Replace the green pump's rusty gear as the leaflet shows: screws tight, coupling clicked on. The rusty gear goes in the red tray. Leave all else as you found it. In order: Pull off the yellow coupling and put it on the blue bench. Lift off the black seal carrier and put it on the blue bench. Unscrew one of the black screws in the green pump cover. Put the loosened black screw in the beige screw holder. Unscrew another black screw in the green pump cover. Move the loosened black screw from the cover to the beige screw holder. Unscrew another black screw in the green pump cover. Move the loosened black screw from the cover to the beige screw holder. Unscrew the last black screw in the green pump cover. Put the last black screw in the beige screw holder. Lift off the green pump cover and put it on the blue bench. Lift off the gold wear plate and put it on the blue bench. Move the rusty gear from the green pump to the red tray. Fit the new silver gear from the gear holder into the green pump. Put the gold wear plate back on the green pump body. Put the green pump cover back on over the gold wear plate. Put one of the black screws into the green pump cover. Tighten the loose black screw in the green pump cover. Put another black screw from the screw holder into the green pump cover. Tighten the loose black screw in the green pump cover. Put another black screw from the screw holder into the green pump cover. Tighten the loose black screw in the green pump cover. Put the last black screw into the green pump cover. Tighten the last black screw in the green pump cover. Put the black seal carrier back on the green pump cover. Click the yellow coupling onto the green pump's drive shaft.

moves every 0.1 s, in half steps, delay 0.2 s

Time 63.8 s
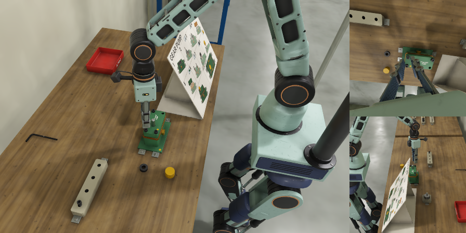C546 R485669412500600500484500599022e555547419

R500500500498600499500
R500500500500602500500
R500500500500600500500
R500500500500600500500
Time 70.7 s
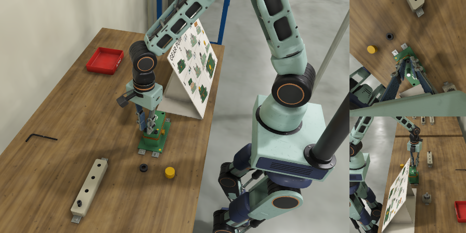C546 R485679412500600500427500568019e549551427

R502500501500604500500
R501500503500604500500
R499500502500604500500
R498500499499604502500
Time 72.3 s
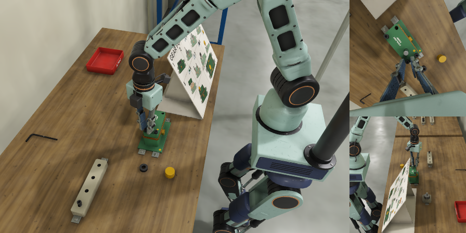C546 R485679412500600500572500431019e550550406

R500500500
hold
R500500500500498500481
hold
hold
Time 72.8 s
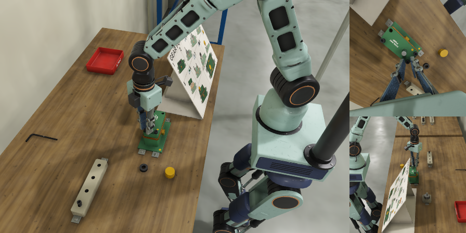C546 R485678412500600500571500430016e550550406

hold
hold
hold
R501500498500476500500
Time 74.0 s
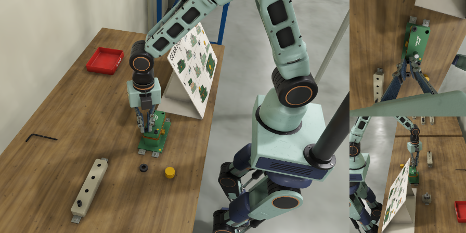C546 R484678413500600500586500550012e550549413

R504498498501394498500
R504498498501394498500
R505498499501394498500
R505498499501396498500
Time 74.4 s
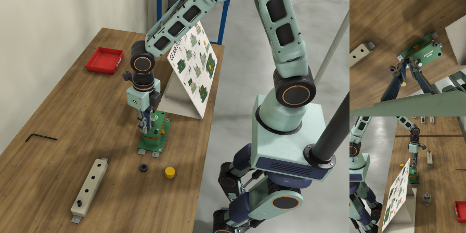C546 R484678412499600500524500597012e550550418

R505498499501396498500e499504532
R504498500501396498500
R504498500501396498500
R504498500501394498500
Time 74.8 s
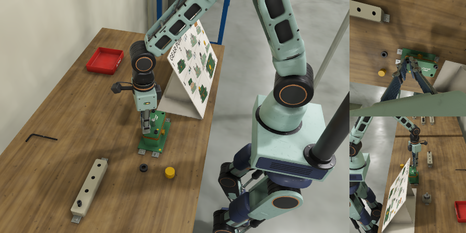C546 R484678412499600500457500590012e550550424

R504498500501396498500
R504498500500396500500
R503498502502396501500
R503498502502396501500
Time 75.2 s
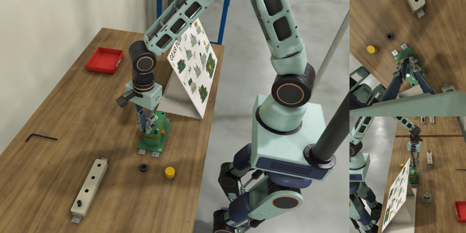C546 R484678412500600500405500532012e549552430

R502498501502394501500
R502498501501394498500
R502498501501396498500
R500498500500398500500
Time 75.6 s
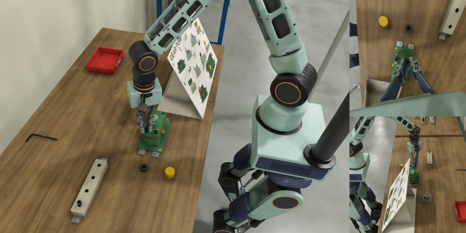C546 R485678412500600500411500455012e549554437

R500498500500398500500e496520545
R500498500500420500500
R500498500500462500500
hold
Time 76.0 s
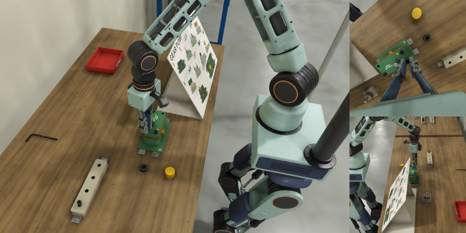C546 R485679413500600500462500407012e548558445

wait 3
R498496499
hold
hold
R498496499500500500510
R498496499500500500507
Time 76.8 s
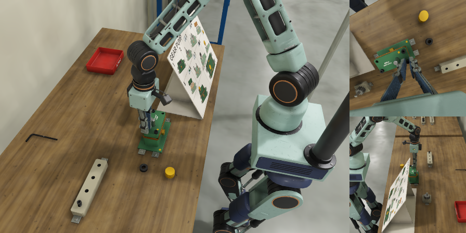C546 R485678413500600500466500406012e548558446

hold
hold
R502502501500524500500
R502502501500566500500
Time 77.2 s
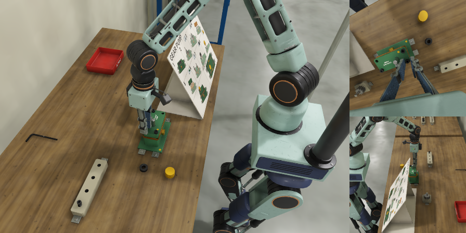C546 R484678412500600500464500407019e548558446

R501500498500594500500
R501500498500602500500
R500500500500604500500
R499500502500606500500
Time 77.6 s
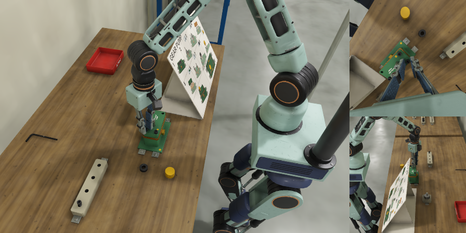C546 R485678412500600500418500443019e549555439

R500500500500604500500
R500500500499602502500
R502500501499602502500
R502500501498602499500
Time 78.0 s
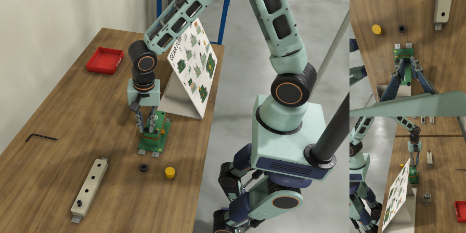C546 R484678412500600500402500519019e549552431

R500500500498604499500
R498500499500604500500
R500500500500602500500
R500500500498602499500
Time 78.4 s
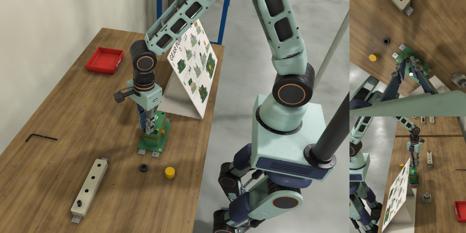C546 R485678412500600500453500588019e550550424

R500500500498604499500e500498481
R500500500500604500500
R500500500500602500500
R500500500500602500500
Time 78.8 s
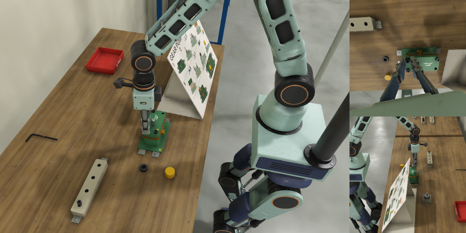C546 R485678412500600500520500598019e550550419

R500500500500604500500
R500500500500604500500
R502500501500604500500
R500500500500604500500
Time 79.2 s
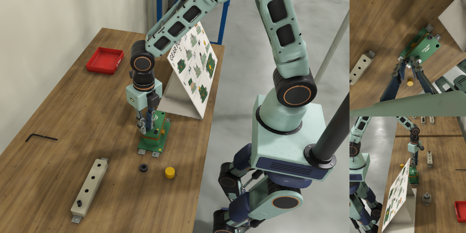C546 R485678412500600500584500555019e550549414

R500500500500602500500
R500500500500602500500
R500500500500604500500
R500500500499604502500e500500484
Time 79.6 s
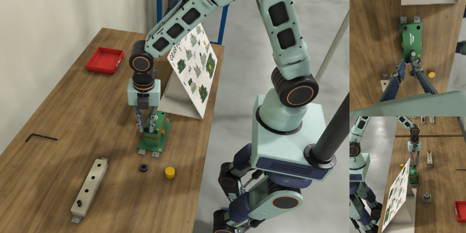C546 R485678412500600500595500469019e550549408

R502502501500580500500
R502500501500538500500
hold
R500500500
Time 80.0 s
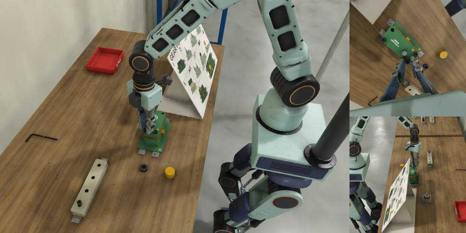C546 R485678412500600500571500429019e550549406

hold
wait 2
R500502500
hold
hold
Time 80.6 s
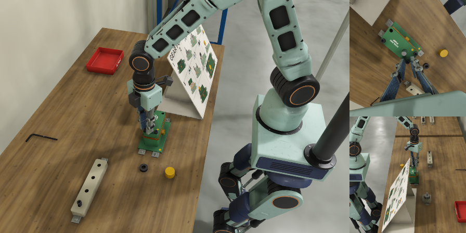C546 R485678412500600500571500430019e550549406

hold
R500500500500500500481
hold
hold
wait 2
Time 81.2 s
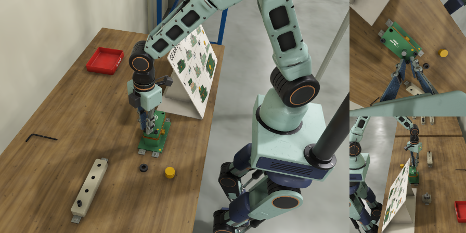C546 R484679413500600500571500430013e550549406

hold
R501500498500476500500
R501498498500434500500
R501498498500406500500
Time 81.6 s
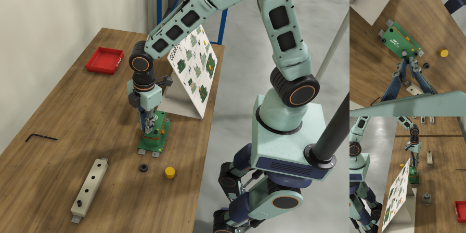C546 R484679413500600500573500431012e550549406

R501498498501398498500
R501498498501396498500
R504498498500396500500
R504498498498396499500
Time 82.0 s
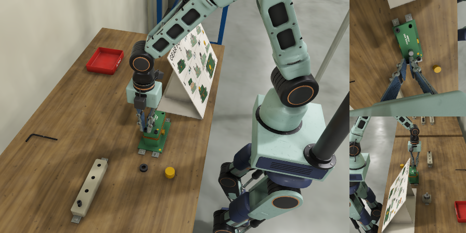C546 R484679413500600501600500494012e549549410

R504498498499396497500
R504498498501396498500
R505498499500394500500
R505498499501396498500
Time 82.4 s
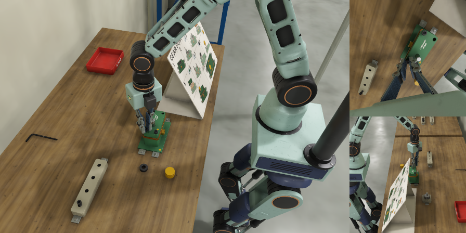C546 R484678413500600500574500567012e550549415

R505498499501394498500
R505498499499396497500
R505498499501396498500
R505498499501396498500e499506532
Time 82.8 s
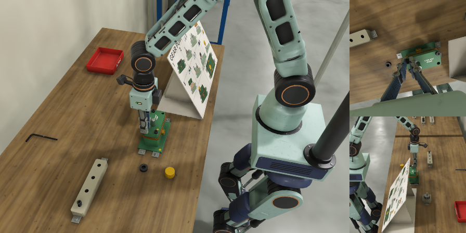C546 R484678412499600500495500600012e550550421

R506498501501396498500
R506498501501396498500
R506498501501396498500
R504498500503394499500
